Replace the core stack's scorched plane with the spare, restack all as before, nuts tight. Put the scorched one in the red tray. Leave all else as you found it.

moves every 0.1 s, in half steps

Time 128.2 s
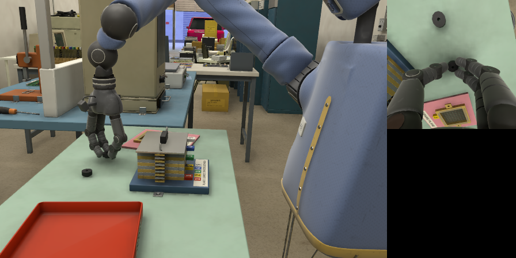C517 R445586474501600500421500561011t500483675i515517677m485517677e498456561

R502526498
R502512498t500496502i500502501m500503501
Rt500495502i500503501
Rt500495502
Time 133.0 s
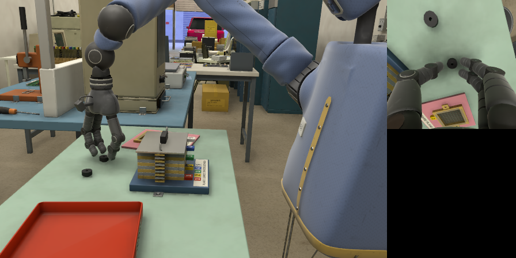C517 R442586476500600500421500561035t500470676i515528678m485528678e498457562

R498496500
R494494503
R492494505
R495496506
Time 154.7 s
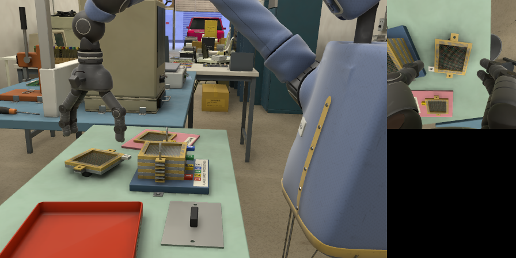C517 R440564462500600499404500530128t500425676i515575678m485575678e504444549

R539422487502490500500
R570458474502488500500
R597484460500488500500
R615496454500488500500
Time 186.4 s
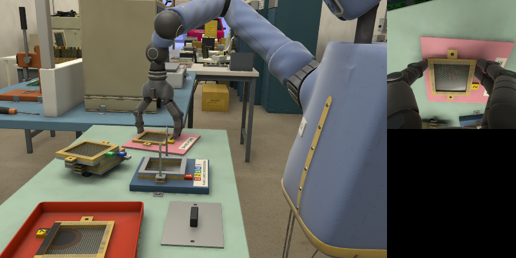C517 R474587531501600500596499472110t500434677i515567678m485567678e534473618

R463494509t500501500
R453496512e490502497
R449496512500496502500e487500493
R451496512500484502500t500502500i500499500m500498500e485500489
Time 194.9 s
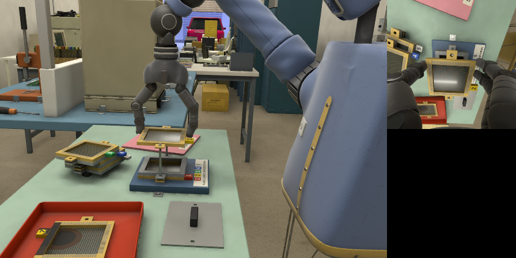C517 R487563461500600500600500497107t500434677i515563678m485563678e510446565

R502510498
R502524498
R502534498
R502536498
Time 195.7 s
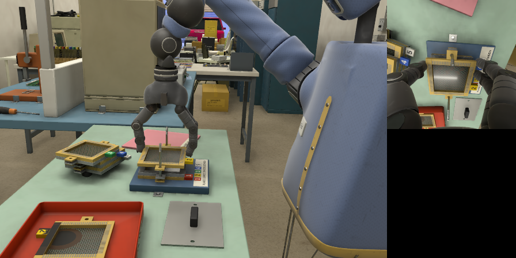C517 R487577461500600500600500497107t500434677i515563678m485563678e503452563

R502528498
R502520498
R502510498
Rt500528499i500478499
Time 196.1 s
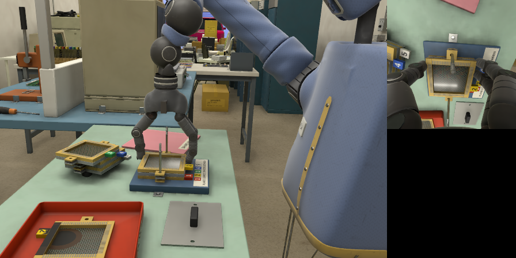C517 R487581461501600500600499497107t500434676i515563678m485563678e500454563

hold
Rt500525500i500480500m500480500
Rt500519500i500485500m500485500
Rt500506500i500495500m500495500
Rt500499500i500501500m500501500
Rt500498500i500502500m500502500
Rt500497500i500503500m500503500
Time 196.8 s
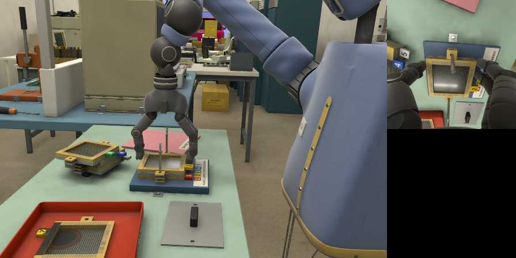C517 R487581461501600500600499497111t500432676i515565678m485565678e500454563

Rt500496500i500504500m500504500
Rt500491500i500510500m500509500
Rt500494500i500507500
hold
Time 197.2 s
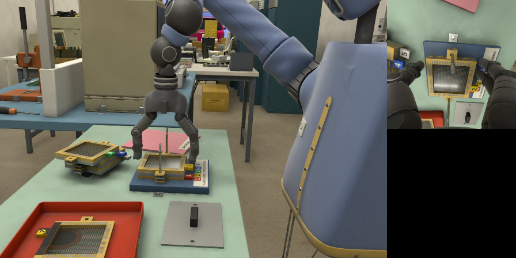C517 R487581461500600500600500497127t500424676i515573678m485573678e500454563

hold
hold
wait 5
R502484498
R502468498
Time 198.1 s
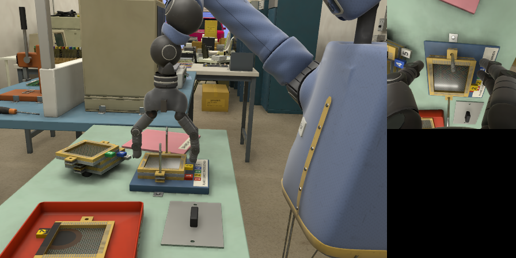C517 R487579461500600500600500497128t500424676i515574678m485574678e501454563

R502452498
R504446500500498500500
R502442498500488502500e533472507
R502440498502472500500e535468505
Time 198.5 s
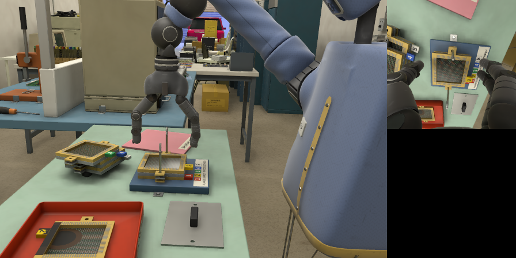C517 R487569461499600500600501503128t500424676i515574678m485574678e506449565

R502436496502446500500e538466503
R500432498502422500500e541466505
R488442499500412500500e534470501
R474460498500412500500e522478496
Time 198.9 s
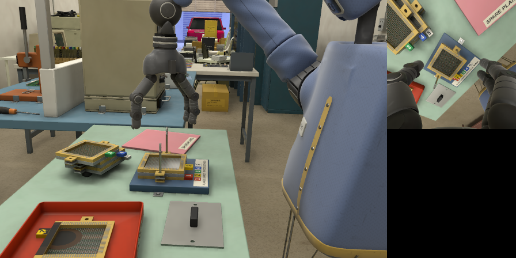C517 R485556461500600500584500555128t500424676i515574678m485574678e515442565

R460474499502414500500e521476484
R448484500502414500500e518474476
R442492499500414500500e508482477
R438498499500414500500e500490478
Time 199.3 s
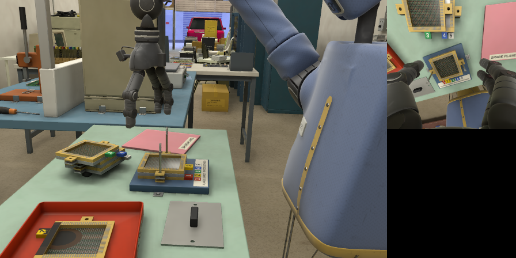C517 R473554461501600500536500593128t500424676i515574678m485574678e518437560

R436500501500416502500e496494474
R436498501500414502500e496492474
R438496501500414502500e495490470
R438496501500414502500e495492466
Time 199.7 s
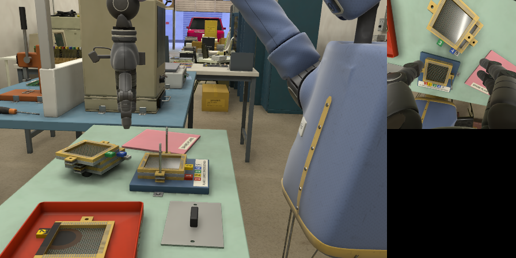C517 R460554462501600500475500597128t500424676i515574678m485574678e517434554

R436496499500414502500e495492464
R436498499500412502500e495490460
R436500499500410502500e494490458
R440504501500408502500e494492456
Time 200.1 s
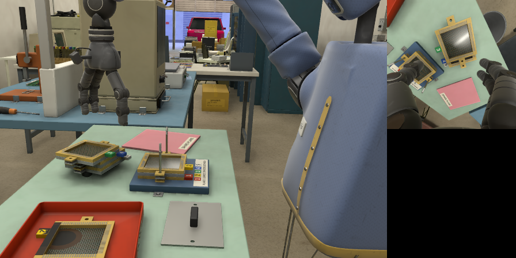C517 R446554462501600500422500562128t500424676i515574678m485574678e517432546

R448510502500420502500
R466520501500454502500
R484530499
R496536498
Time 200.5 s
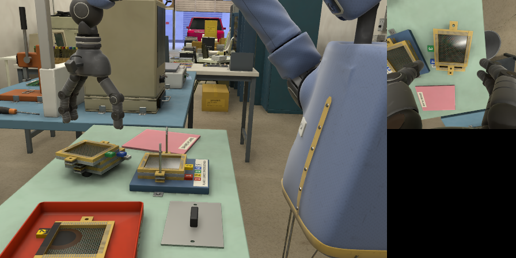C517 R439560463500600500407500537128t500424676i515574678m485574678e514433540

R500540498500500502500
R502544498
R502542498
R502532498
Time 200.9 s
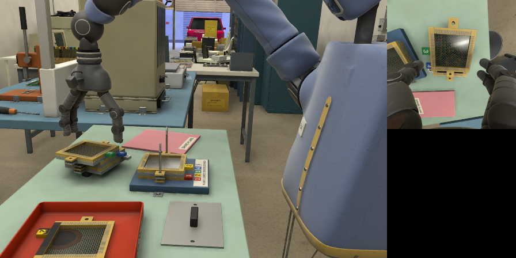C517 R439569463500600500407500537128t500424676i515574678m485574678e510436541

R502520498
R504510498
hold
hold
hold
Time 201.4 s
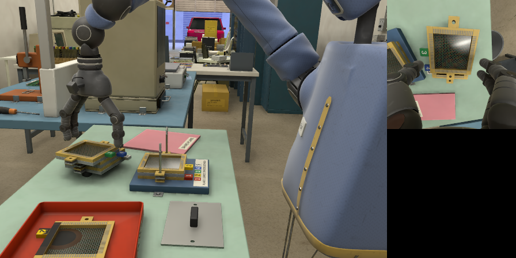C517 R439571463500600500407500537128t500424676i515574678m485574678e508438541

R502508498
R502518498
R502526498
R502528498
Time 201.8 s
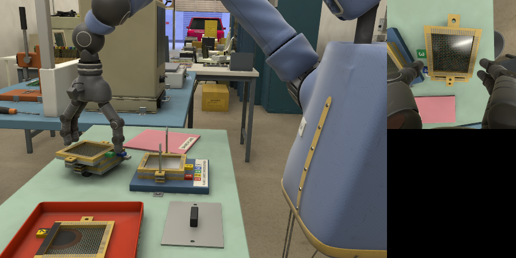C517 R439575463500600500407500537128t500424676i515574678m485574678e506439541

R502524498
R502516498
R502506498500500500500
hold
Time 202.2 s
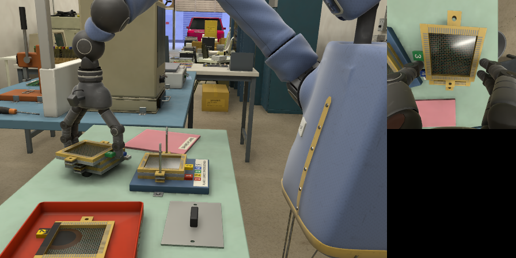C517 R439579463500600500407500537128t500424676i515574678m485574678e504441541

R502498498t500508500i500496500m500494500
Rt500515500i500488500m500487500
Ri500488500m500487500
Rt500502500i500495500m500494500
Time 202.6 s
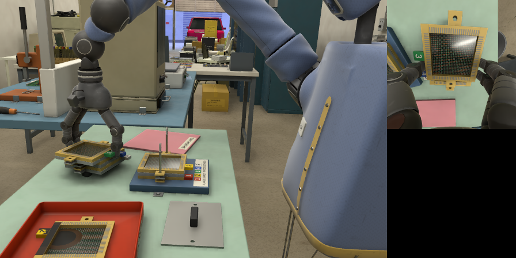C517 R439579463500600500407500537109t500434676i515566678m485566677e504442541

Rt500499501i500497501m500495501
Rt500514502i500487501m500486501
Rt500528500i500478500m500477500
Rt500533499i500476500m500475500
Rt500536497i500473499m500471499
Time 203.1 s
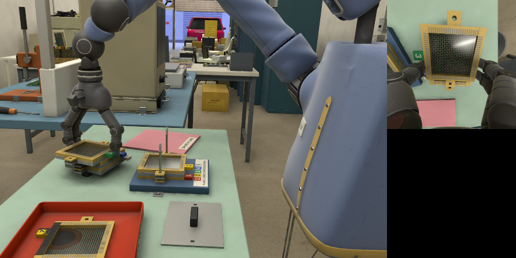C517 R439579463500600500407500537106t500434677i515563678m485563678e504442541

hold
Ri500473498m500471498
hold
Rt500533498
R502496498t500531498i500475499m500473499
R502486498t500529498i500477499m500475499
R502472498t500528498i500478499m500476499
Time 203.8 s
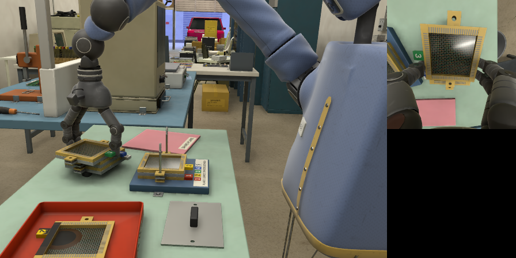C517 R439578463500600500407500537107t500434677i515562678m485563678e504441541

R502448498500496500500t500527499i500479500m500477500e524478496
R504428498500492500500t500526499
R508412497500488500500i500480500m500479500
R514410497500486500500t500525500i500481500
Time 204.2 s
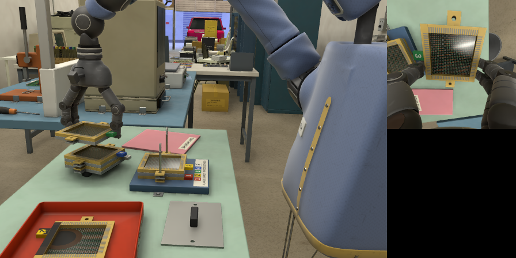C517 R440563462500600500405500531107t500433677i515563678m485563678e512435541

R538432495500486500500
R567462490500486500500
R593484488500484500500
R609492487500484500500e540478527
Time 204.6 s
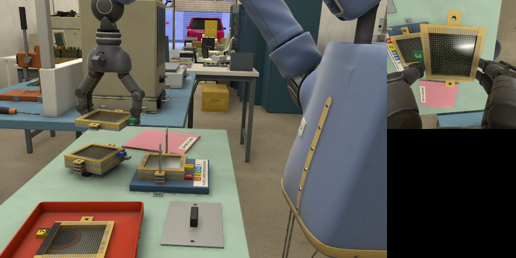C517 R454556461499600500402499520107t500433677i515563678m485563678e521429544

R617496486500484498500e540480527
R617498486502484498500
R609498487500484498500
R597498488500486498500
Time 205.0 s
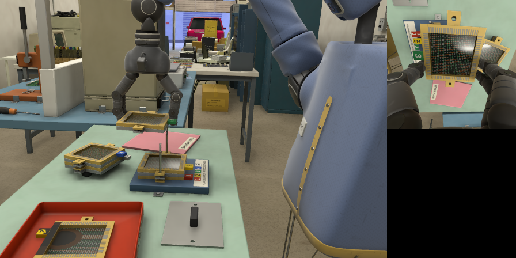C517 R477556459499600500400499509107t500433677i515563678m485563678e530424549

R574506492500490498500e515496517
R547514492500492498500e505500508
R524516494
R510514495
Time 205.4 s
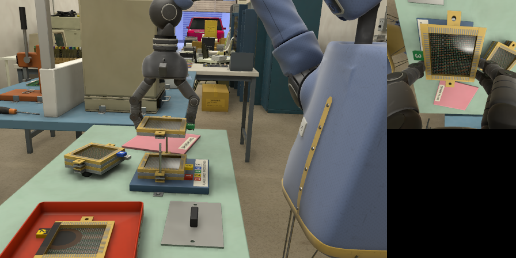C517 R486559458500600500400500504107t500433677i515563678m485563678e532424551

R504508498
hold
R504498498
hold
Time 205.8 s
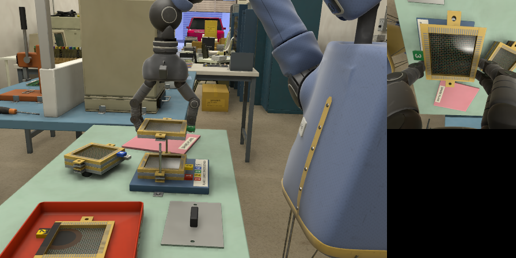C517 R486560458500600500400500504107t500433677i515563678m485563678e531424551

hold
hold
R502506500
R502514500498500500500
R502516500
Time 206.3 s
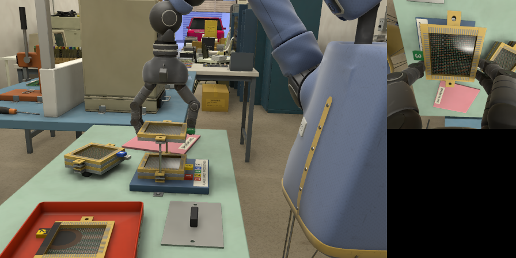C517 R486562458500600499400500504107t500433677i515563678m485563678e530425551

R502512500
R502506498
hold
hold
hold
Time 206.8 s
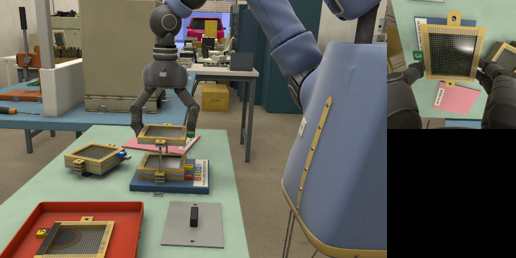C517 R486564458500600499400500504107t500433677i515563678m485563678e528426551

R502508498
R502520498
R502530498
R502532498e477512490
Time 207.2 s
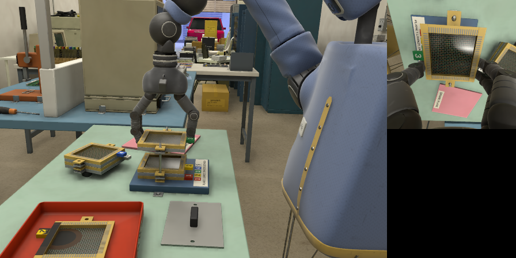C517 R486569458500600499400500504107t500433677i515563678m485563678e526428551

R502534498e477510490
R504534498e477514492
R504534498
R502532498
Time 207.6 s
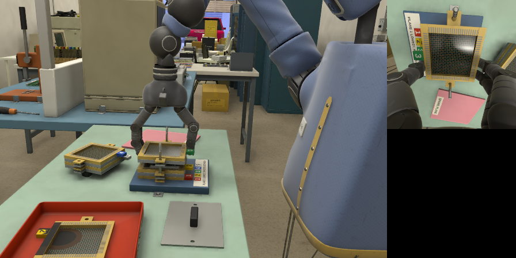C517 R486576458500600499400500504107t500433677i515563678m485563678e521430548

R502524498t500526500
R502516498
R502506498
hold
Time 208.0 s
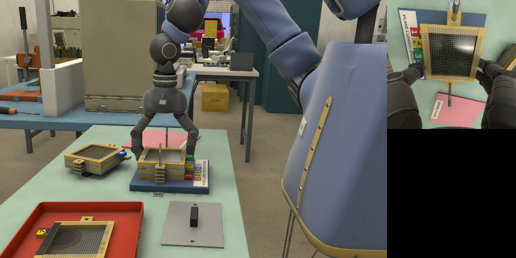C517 R486579458500600499400500504107t500433677i515563678m485563678e518432547

hold
R502500500t500520500i500485500m500484500
Rt500507500i500495500m500494500
Rt500499500i500501500m500501500
Rt500498500i500502500m500502500
Rt500497500i500503500m500503500
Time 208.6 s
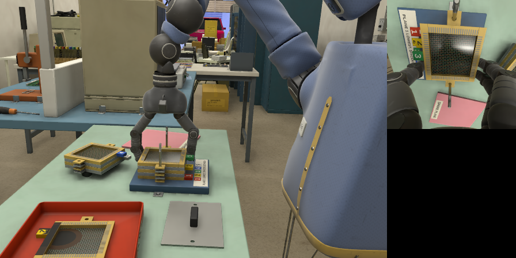C517 R486580458500600499400500504112t500431677i515565678m485565678e518432548

Rt500496500i500504500m500504500
Rt500492500i500510500m500510500
Rt500494500i500508500m500508500
Rt500497500
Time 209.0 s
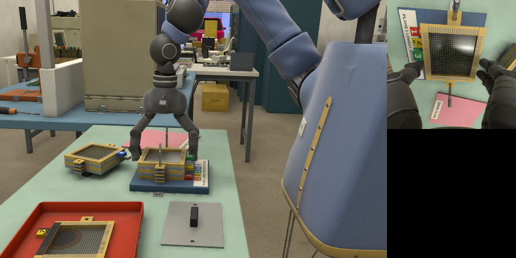C517 R486580458500600499400500504128t500424677i515574678m485574678e518432548

Rm500501500
hold
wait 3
R502484498502500500500
R502468498502502500500
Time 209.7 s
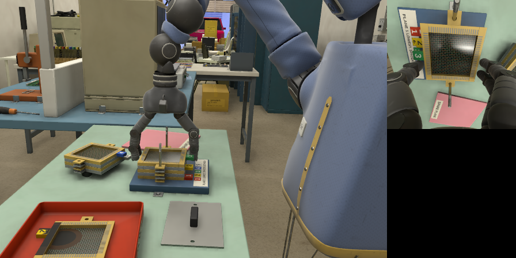C517 R486579458500600499400500504128t500424677i515574678m485574678e518432548

R504444496502506500500e535478509
R504424498500510500500e547472514
R500406498500512502500e556470519
R492406497500512500500e534488527
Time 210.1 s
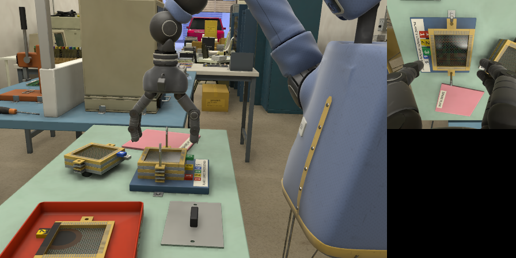C517 R486564458500600500401500510128t500424677i515574678m485574678e528426550

R464430497500514500500e494512523
R434464498502514498500e470520503
R403490496502516498500e458518475
R387500494502516500500e455518462
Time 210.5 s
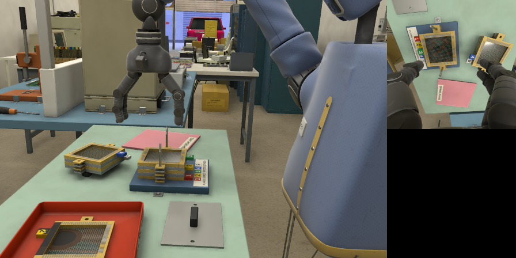C517 R474555458501600500402501521128t500424677i515574678m485574678e525428551

R379504494500516502500e450520460
R379506496500516502500
R386506500500516502500
R400508499502514504500
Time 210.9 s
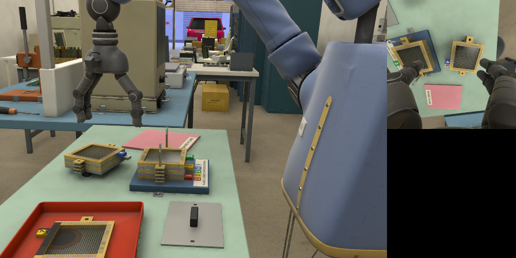C517 R448556457502600500405502532128t500424677i515574678m485574678e515433542

R430512498500510504500
R460520497500506504500
R480528498
R490534497
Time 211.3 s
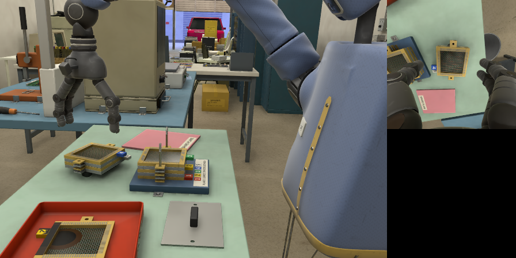C517 R437561457501600500407501537128t500424677i515574678m485574678e509437538

R496538498
R500542498
R504544498
R504542498
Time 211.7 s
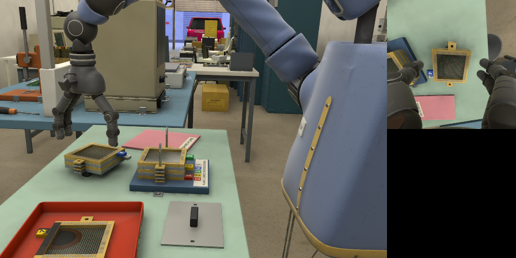C517 R437570457500600500407500536128t500424677i515574678m485574678e504441539

R502532500
R502524500
R502512498
R502504498
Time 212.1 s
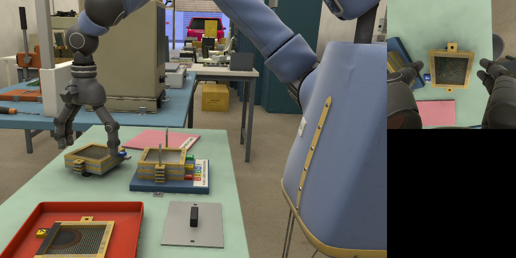C517 R437575457500600500407500537128t500424677i515574678m485574678e501443539

hold
hold
hold
R502514498e491508493
R502530498
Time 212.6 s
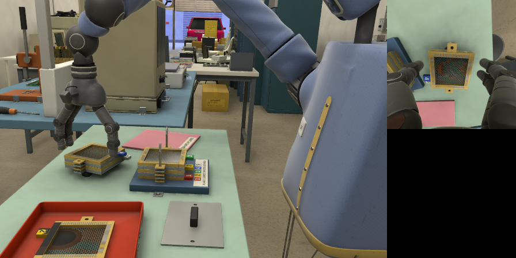C517 R437577457500600500407500537128t500424677i515574678m485574678e501444539

R502536498
R502528498
R502516498
hold
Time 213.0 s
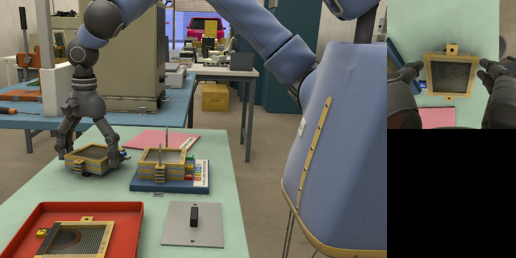C517 R437583457500600500407500537128t500424677i515574678m485574678e498447538

hold
Rt500505500i500496500m500495500
Rt500513500i500488500m500487500
Rm500487500
